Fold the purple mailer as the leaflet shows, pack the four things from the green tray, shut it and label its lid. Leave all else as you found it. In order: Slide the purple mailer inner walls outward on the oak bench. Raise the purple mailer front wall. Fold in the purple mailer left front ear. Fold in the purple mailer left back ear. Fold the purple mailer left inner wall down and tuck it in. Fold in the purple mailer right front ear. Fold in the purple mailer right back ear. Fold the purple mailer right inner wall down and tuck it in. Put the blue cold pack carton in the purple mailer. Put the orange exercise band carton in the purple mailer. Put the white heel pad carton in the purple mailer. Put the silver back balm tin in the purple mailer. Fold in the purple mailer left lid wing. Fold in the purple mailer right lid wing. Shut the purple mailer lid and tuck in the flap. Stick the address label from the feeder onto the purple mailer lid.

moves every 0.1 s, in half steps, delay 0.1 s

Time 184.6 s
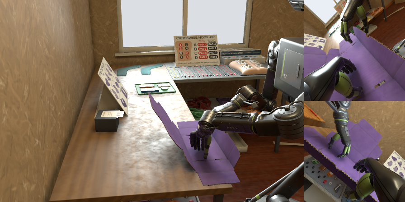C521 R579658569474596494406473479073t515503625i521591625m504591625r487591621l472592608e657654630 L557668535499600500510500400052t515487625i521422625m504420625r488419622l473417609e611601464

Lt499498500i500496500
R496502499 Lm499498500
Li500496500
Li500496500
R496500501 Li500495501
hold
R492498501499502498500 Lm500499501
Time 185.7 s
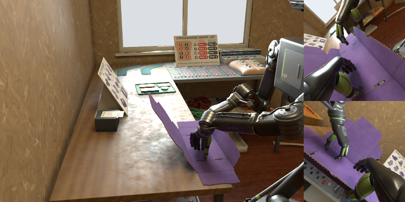C521 R574657568478597496404477482073t515503625i521591625m504591625r487591621l472592608e649653629 L557668535499600501510501401052t515487624i521421626m504419625r488419622l473417609e611601464

R450498495503514482500e421480484
R450502495500510487500e432478493
R453506497t501503500e446478509 Lm500501500
R460508498500502500500t502505500e461482515
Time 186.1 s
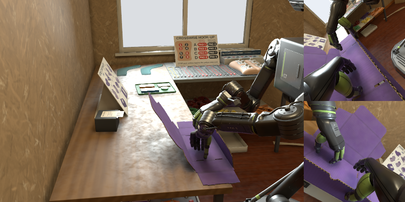C521 R564657567488599499401488490076t514499624i521591625m504591625r487591621l472592608e633649626 L557668535499600500510501401053t515487624i521420625m504419625r488419622l473417609e611601464

R475506500e480490511
Rt502508500 Li500495500
Rt502508501
hold
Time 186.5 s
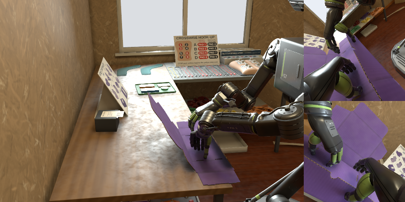C521 R560658567488599499401488490075t515501624i521591625m504591625r487591621l472592608e627647628 L557668535499600500510500401053t515487624i520420625m504419625r488419622l473417609e611601464

R500498500t502501501i500506500m500506500r500506500l500505498 Li501495501m500501501
R516494503t502491500i500513499m500516500r500515500l500511495
R530492503501498496500t502488499m500514500l500511495 Lm500502501
R527498500500498487500t501489498i500506500r500508500 Lt497498500
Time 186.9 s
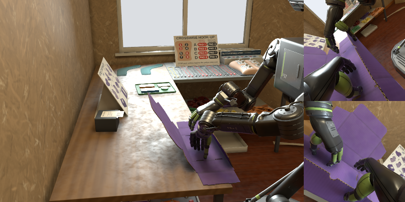C521 R563657567488599499401488490092t516494624i521600625m504602625r487602622l472600605e628647628 L557668535499600501510501401053t516487624i521420626m504419626r488419622l473417609e611601464

R510500492500498481500t500493498i500504500e476490491 Li501495500
R498502488503500478500t500496498e456478493
R494504489503500476500e450474495 Lm500501500
R494506487503500476500t500501499e454474494
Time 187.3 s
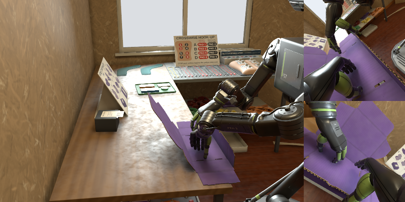C521 R566657566502600500401502489096t516485621i521605625m504606625r487607622l472604602e624645627 L557668535499600501510501401053t515487624i521418626m504420626r488419622l473417609e611601464

R494506487503500476500t500503500e455472492 Lm500501500
R494504487503500476500t498505501e457472491 Li500497500
R496508489501502477500t501506502e463474495
R511524494501502485500t502506502e485486511
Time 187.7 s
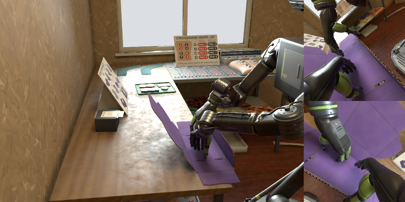C521 R565659563520598502403520489096t514486621i521604625m504606625r487607622l472604602e614639626 L557668535499600501510501401054t515487624i521418625m504420625r488419622l473417609e611601464

R526538502t502505502e511504520 Lt496497500i500498500
R527536504
R518524503t498503501
R509516501t502502500
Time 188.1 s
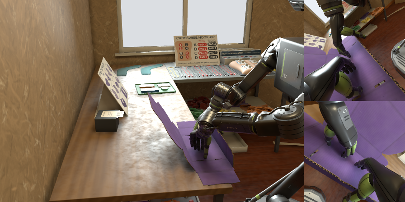C521 R570665563524597503404524490096t516490623i521604625m504606625r487607622l472604602e614639628 L557668535499600500510500401054t515487624i521418625m504420625r488419622l473417609e611601464

R507516502t502501500 Li500499500
R509522503t498501500 Lt496496500
R511526503t501500500 L503524497499502498500
R509526503
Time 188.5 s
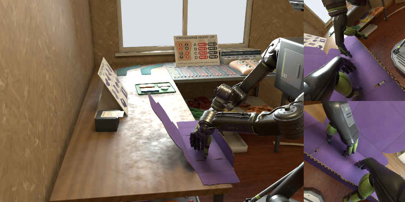C521 R571666563521598502403521490096t516491622i521604625m504608624r487607622l472604602e616640629 L557668535499600500510500401054t515487624i521418625m504420625r488419622l473417609e611601464

Rm500497502
Rt500502501m500496503 Li500500501
Rt497502500
Rt502501501m501496504 Lt496497499i500498500m500499500r499499500l499499500
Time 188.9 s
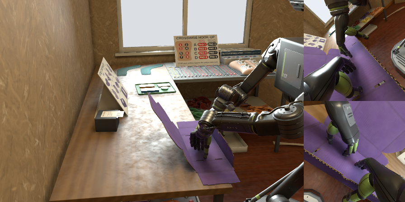C521 R572666563519598502402519490096t517491622i521604625m503609624r487607622l472604602e617640630 L557668535499600500510500400053t515488625i521419625m504420625r488419622l473417609e611601464

Rt502500500m501495503 L504498486499498498500t496501500i500494500m500494500r499495500l500498500
Rt501500500m501495503 L507458468501496497500t496502500i500493500m500493500
Rt497501500 L506432460507484496500t500505500i500496500e526462450
Rt501501500 L512438458511470490500t503504500i500501500m500499500l500499500
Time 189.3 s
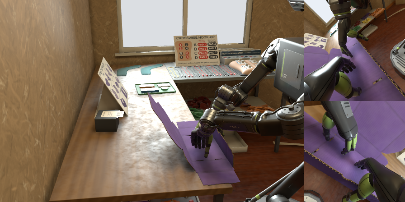C521 R571666563519598502402519490096t518491622i521604625m504606625r487607622l472604602e617640630 L558662531501600501513501401060t511489624i521413626m504414625r487414622l473415609e612600461

R509524503t500501501m501497503 L520462458518460486500l500498500
Rt500501500 L520476458522452484500t502501500
Rt497501500 L522486457524448482500l500498500
Rt502501500 L522488459524448482500
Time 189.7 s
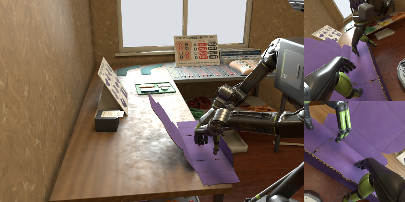C521 R571666563518598502402518490096t517491623i521604625m504606625r487607622l472604602e617640630 L562655522508598517544512411063t514492624i521414626m504414625r487414622l473413609e622595449

Rt501500500 L522488459524448482500
L522488459524448482500e566482457
Rt497501500 L522488459524448482500
Rt502501500m502498502 L522488459524448482500
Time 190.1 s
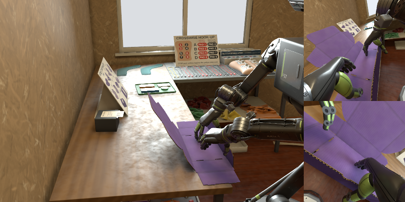C521 R571666563518598502402518490096t517491622i521604625m503606625r487607622l472604602e617640630 L567652514510592538576517437063t514492624i521414626m504414625r487414622l473411609e637593439

Rt502501500 L524490458524448482500
L524488458524448482500
Rt499500500 L522488463524452482500
L521490468522456484500
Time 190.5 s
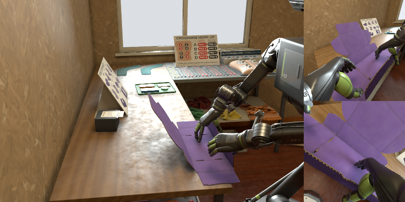C521 R571666563518598502402518490096t519492622i521604625m504606625r487607622l472604602e617640630 L572649505503583556596514474063t514492624i521414626m504414625r487414622l473411609e651589433

Rt496501501 L520492470518460486500
Rt501501501m502498502 L522494476517464486500
L524496482515468487500
Rt502501500 L529502486513470489500
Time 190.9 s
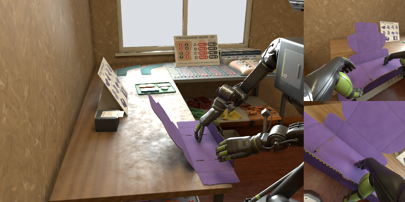C521 R571666563518598502402518490096t517491623i521604625m504606625r487607622l472604602e617640630 L577647499493574567600506504063t514492624i521414626m504414625r487414622l473411609e661584430

Rt499500500 L534508495509478495500
Rt501500500m502498502 L539516504504486499500
Rt499500500 L540518508502490499500
Rt502500500 L542520507502490499500
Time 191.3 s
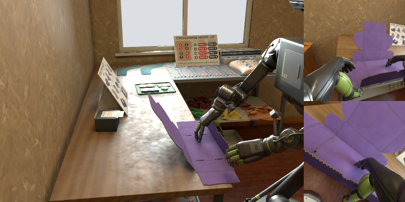C521 R571666563518598502402518490096t518491623i521604625m504607625r487607622l472604602e617640630 L584649498485571569598502519063t514492624i521414626m504414625r487414622l473411609e669584429

Rt501501500 L545522515500488500500
Rt499501500 L547526527499488503500
Rt501501500 L547528533499488503500
Rt500501500 L531528557499482504500e504564511
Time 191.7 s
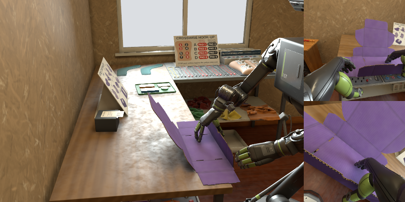C521 R571666563518598502402518490096t518491623i521604625m504607625r487607622l472604602e617640630 L594655502478571567596504527063t514492624i521414626m504414625r487414622l473411609e674585429

Rm502497501 L513528586500474506500e492618528
Rt496501500 L503520575499478503500
Rt501500500 L499508536498490501500
Rt501500500
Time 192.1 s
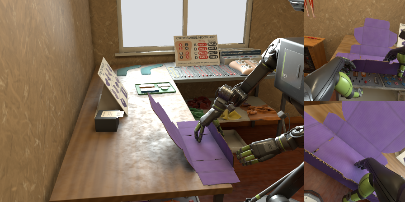C521 R571666563518598502402519490096t517492622i521604625m504607624r487607622l472604602e617640630 L597659516467570563591507541063t514492624i521414626m504414625r487414622l473411609e673603434

Rm502496503 L498500501
Rt499501501
Rt498501501
Rt496501500
Rt501500500
hold
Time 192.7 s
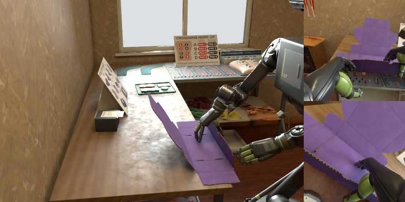C521 R571666563518598502402519490096t516492623i521604625m504607625r487607622l472604602e617640630 L597659516466571562591507541063t514492624i521414626m504414625r487414622l473411609e673604434

Rt501500500
Rt502501500
Rt501501501
Rt499501501
Rt501501500
hold
Rt501500500
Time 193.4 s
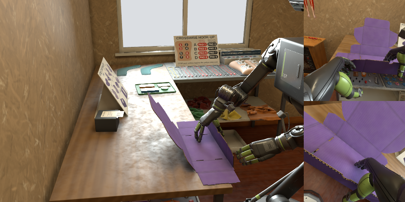C521 R571666563518598502402518490096t517491623i521604625m504607625r487607622l472604602e617640630 L597659516466571562591507541063t514492624i521414626m504414625r487414622l473411609e673604434

Rm502496503
Rt501500500
Rt499501500
Rt501501500
Rt498501500
Rm501496502
Rt501500500
Rt501500500
Rt500501500
Rt496502500
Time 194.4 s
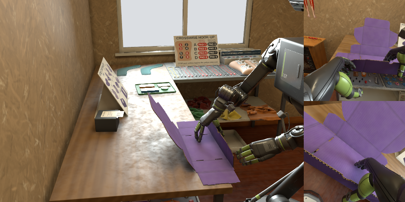C521 R571666563518598502402518490096t519491622i521604625m504607625r487607622l472604602e617640630 L597659515466571562591507541063t514492624i521414626m504414625r487414622l473411609e673604434

Rt500501500
hold
Rt501500500m502495502 L489500499500502500500
Rt499501500 L473502494500504500500
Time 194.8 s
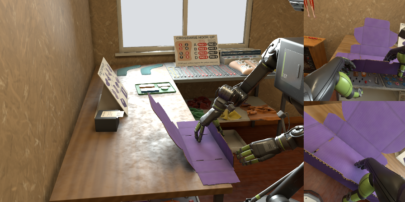C521 R571666563518598502402518490096t518491622i521604625m504607625r487607622l472604602e617640630 L597659516467571562591507541063t514492624i521414626m504414625r487414622l473411609e673604434

Rt497501500 L459504490499512503500
Rt501500501 L455504490497522505500
L453506490496528506500
L453504497496530506500
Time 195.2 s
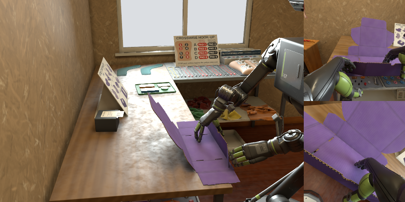C521 R571666563518598502402518490096t517491623i521604625m504606625r487607622l472604602e617640630 L589660513472571565595509530062t514492624i521414626m504415625r487414622l473411609e670604434

Rt500501500 L454502509498530507500
Rt497501500 L456502519498532507500
Rt500501500 L461502529498532507500i501497500
Rt496501500 L469500535499530509500
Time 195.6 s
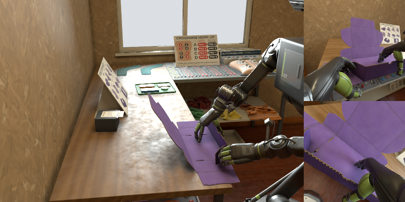C521 R571666563518598502402518490096t517491623i521604625m504606625r487607622l472604602e617640630 L580661516485571569599515507061t514492624i520417626m504414625r487414622l473411609e662603434

Rt498502500 L483500545500524506500i502495500
Rt498502500 L493500549499514503500
Rt503501501m503494503 L500500540500506500500i502496500
L503500522500502500500
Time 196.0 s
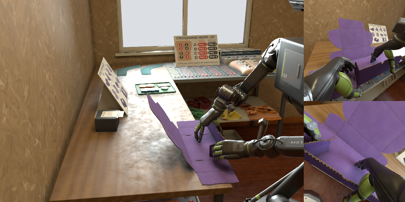C521 R571666563518598502402518491096t516491622i521604625m503607625r487607622l472604602e617640630 L578661524492571570598518493063t514492624i521414625m504414625r487414622l473411609e652604436

Rt501502501
Rt498502500 L499500504i501500500
Rt501502500
Rt498501500 Lt501493500i500506500m500507500r500507500l500507500
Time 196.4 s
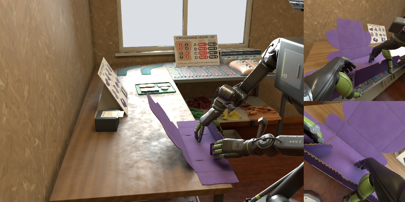C521 R571666563518598502402518490096t516491623i521604625m504607625r487607622l472604602e617640630 L578661526492571570598519492063t514492624i522412625m504414625r487414622l473411609e652605437

Rt502501500m502494502 L499500504501498497500t501488500i499512500m500512500r500512500l500512500
Rt501501500 L501498508500496494500t500488500i499512500m500512500r500512500l499511500
Rt498502500 L502498512500494494500t500490500i500512500m500512500r500512500l499511500
Rt501501501 L502496512500494494500t500491500i500512500m500512500r500513500l500512500
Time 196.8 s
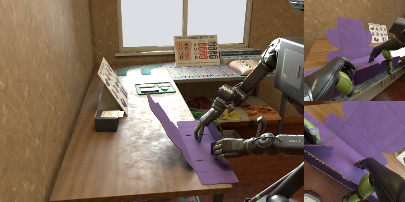C521 R571666563518598502402518491096t518490622i521604625m504607625r487607622l472604602e617640630 L578661526492571570599516495041t515480624i521421626m504427625r487426622l472424609e651605437

L502498512500494494500t500491500i500499500m500511500r500511500l500511500
Rt501501501 L501498510500494494500t500491500m500506500l500505500
Rt500502500 L502496512500496494500t500498499i500505499m500500499r501502499l500502500
Rt497502500 L502496512500496494500t500498498i500510499m500500499
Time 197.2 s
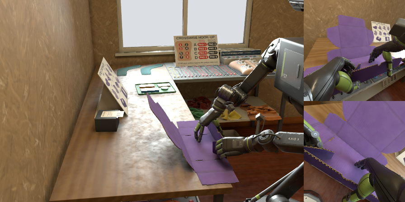C521 R571666563518598502402518490096t517490623i521604625m504607625r487607622l472604602e617640630 L578661528492571570599512499024t515469625i521423626m504437626r487438622l472435609e650605438

Rt500501500 L502496512501494496500r500499500
L501498510501494496500t500496499i500508499m500503500r500501500l500502500
Rt500501501 L501498510500494494500t500495500i500507499
Rt498502501 L501496510500494494500t501495499m500502499r500502500
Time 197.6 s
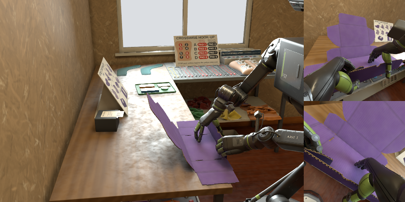C521 R571666563518598502402518491096t517490622i521604625m504607625r487607622l472604602e617640630 L579660530492571570600508503017t515467623i521433625m504438625r488439621l472437609e649606438

Rt502502501m502494503 L501496510500494494500t501494499i500506499m500503499r500502500l500502500
Rt502502500 L499496511500494494500t501494498i500506499m500504499r500503500l500503500e489498504
Rt499501500 L501498510500494494500t500494499e489498504
Rt498501500 L502498512503496495500t500495498i500505498m501504499r500502500l500502500
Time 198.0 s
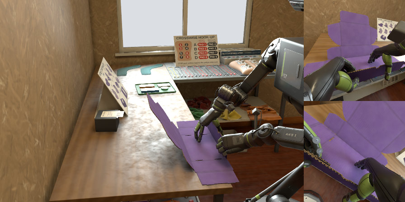C521 R571666563518598502402518490096t517491623i521604625m504607625r487607622l472604602e617640630 L579659532492571570600503508006t516460621i521438624m504441624r488442621l472440609e647606439

Rt498501500 L503498510t500494498i500506498m501505499r500502500l500502500
Rt503501500 Lt501494498
Rt499502500m502494502 Lt501493498i500507499
Rt503502501 Lt501491497m500506498r500501500l500501500
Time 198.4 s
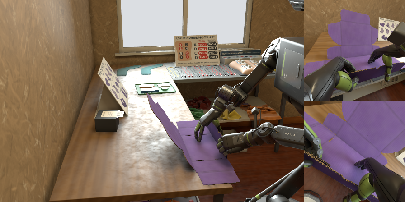C521 R571666563518598502402518491096t517490622i521604625m504606626r487607622l472604602e617640630 L579659532492571570599502510003t516459621i521439624m504442625r488443622l473442609e647606439

Li500508498
Rt502501501m502495502 L501498504t500496499i500503499m500502499
L502498499t500501500i500499500m500499500r500499500l500499500
Rt497502500 L503498495t500503500i500497500m500497500r500497500l500496500
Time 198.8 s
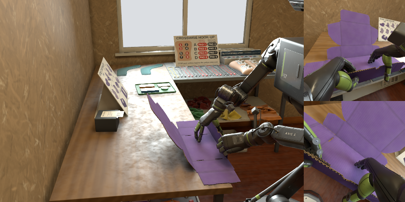C521 R571666563518598502402518490096t517490623i521604625m504606625r487607622l472604602e617640630 L579659532492571570600501510004t516459622i521439625m504441625r488444622l473442609e647606439

Rt502502500m502496502 L502500493t500505500i500496500m500496500r500495500l500494500
Rt501501500 L501500489t499516502i500487500m500486500r500483500l500485500
Rt498501500 L499500485t499527503i500474500m501480500r500477500l499477501
Rt501501501 L500498481t499525502i500472498m500479500l500481500
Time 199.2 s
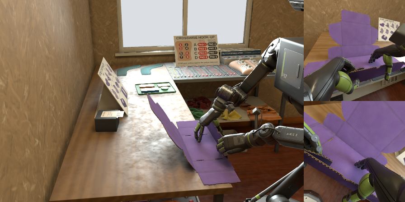C521 R571666563518598502402518490096t518491622i521604625m504606625r487607622l472604602e617640630 L580659531492570571600501509026t515470623i521427625m504431625r488431622l472430610e648605438

L502498474i500486499m500488500r500487500l501490499
L503496470t500507500i500502500l501494499
Rt500502500 L500496468i500508501
Rt500501500m501496503 L500498468t500502500
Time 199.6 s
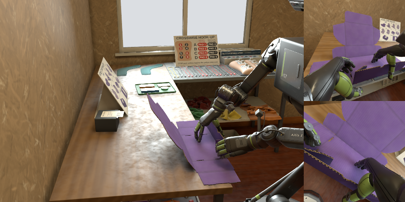C521 R571666563518598502402519490096t518491623i521604625m504606625r487607622l472604602e617640630 L581659525492570571600502509063t515491624i521411625m504415626r487414622l473413609e651602436

Rt501501500 L500498468
L483492453504492499500
Rt499501500 L456484430511482501500
Rt501500500m502497502 L439480417513478502500
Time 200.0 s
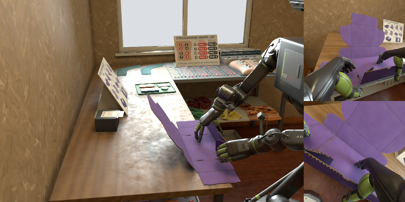C521 R571666563518598502402518490096t519491623i521604625m504606626r487607622l472604602e617640630 L578657515489569572599501514062t515492624i521415625m504415626r487414622l473412609e655597434

Rt500501500 L435482412516478503500
Rt500501500 L433482417514478504500
Rt496501500 L430488428514482504500
Rt501501501 L416496450511490507500
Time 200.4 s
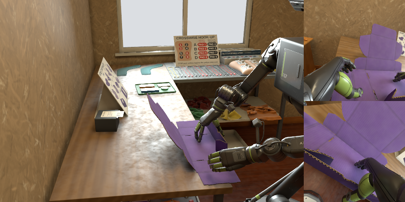C521 R571666563518598502402518491096t518491622i521604625m504606625r487607622l472604602e617640630 L564653497476560576596501529062t515492624i521415625m504415626r487414622l473412609e659595432

Rt501501501 L403510473506498513500
L394518491503504516500
Rt500501500 L392524499501508516500
Rt496501500 L395522507501508515500e417544555
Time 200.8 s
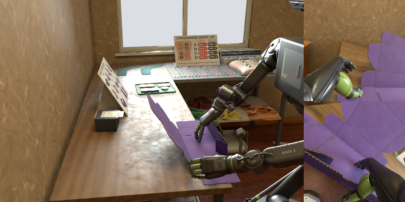C521 R571666563518598502402518490096t518491623i521604625m504606625r487607622l472604602e617640630 L544655491471553579595509529062t515492624i521415625m504415626r487414622l473412609e647600437

Rt500501500 L402524515501506515500e420546564
Rt501500500m502498502 L425522539501504510500e434542562
L448516567500502506500
Rt497501500 L474510561
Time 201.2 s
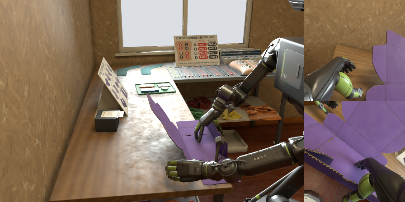C521 R571666563518598502402518491096t518491623i521604625m504606625r487607622l472604602e617640630 L525659497470550582595517524062t515492624i521415625m504415626r487414622l473412609e630608449

Rt501501500 L491506530
Rt500501501
Rt500501501m502499502 Lt501500500
Rt497502500
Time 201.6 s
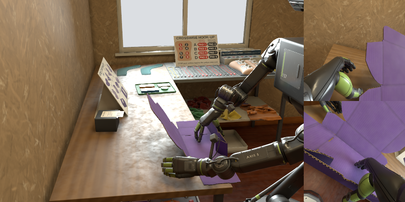C521 R571666563518598502402518491096t517490623i521604625m504606625r487607622l472604602e617640630 L523660503470550581595518524062t515492624i521415625m504415626r487414622l473412609e626611454

hold
Rt502501500 L501498502
L503498501
hold
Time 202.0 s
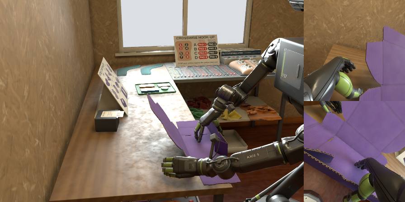C521 R571666563518598502402518491096t517491622i521604625m504606625r487607622l472604602e617640630 L523660503470550581595518525062t515492624i521415625m504415626r487414622l473412609e626611454

Lt500501500
Rm502499501
Rt499501500
Rt502501501 L501498502
Rt502501500 L514490504502502499500
Rm502499502 L532484507504502499500
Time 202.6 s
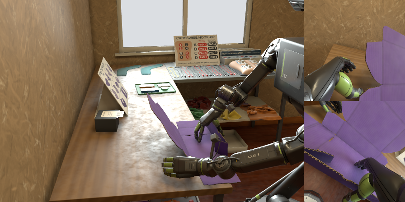C521 R571666563519598502402519490096t517490622i521604625m504606625r487607622l472604602e617640630 L523660503470550581595518525062t515492624i521415625m504415626r487414622l473412609e627611453

Rt499502500 L540484508505500496500
Rt501502501 L543486509507500496500
Rt500502501m502499503 L540490514509502495500
L538494521511502494500
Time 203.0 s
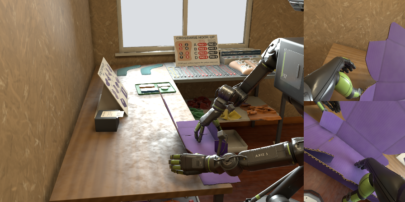C521 R571666563519598502402519490096t518490622i521604625m504607625r487607622l472604602e617640630 L531657504471548583596515525062t515492624i521415625m504415626r487414622l473412609e633610448

L535498529510504492500
Rt500501500 L531502532510506492500
Rt496501500 L525504538508508493500
Rt501501500 L518506542508512493500
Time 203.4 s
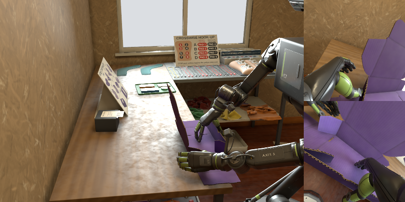C521 R571666563518598502402518490096t518491623i521604625m504606626r487607622l472604602e617640630 L539656509476542587597509523061t515491624i521415625m504415626r487414622l473412609e637610446

Rt501501501 L509506546508514493500t501503500
Rt501501500 L500508546508514493500
Rt497502500 L495508548508512493500
Rt499501500m502499501 L490506545507508496500
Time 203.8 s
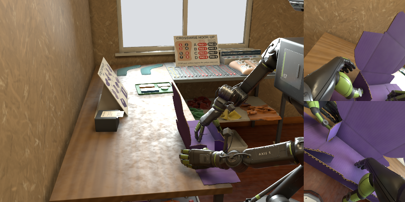C521 R571666563518598502402518490096t517491623i521604625m504606626r487607622l472604602e617640630 L542658519486538592599503514063t515492624i521415625m504415626r487414622l473412609e633610448

Rt502500500 L490504528506502498500
L495502510
Rt500502501
Rt497502501 Lt500500501
